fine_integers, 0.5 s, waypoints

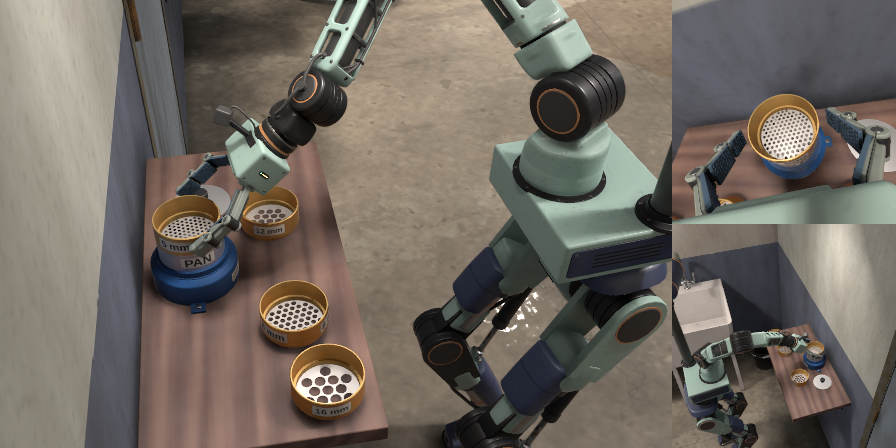R 632 -50 966, 75 3 -66, 4 -100 0, 130. Camera 628 863 1748, -18 -72 -67, -97 25 0
63196,-4988,96632,-28407,-610,-12962,12972

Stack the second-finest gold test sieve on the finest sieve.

54828,-2725,95358,-27750,-2764,-12549,12970
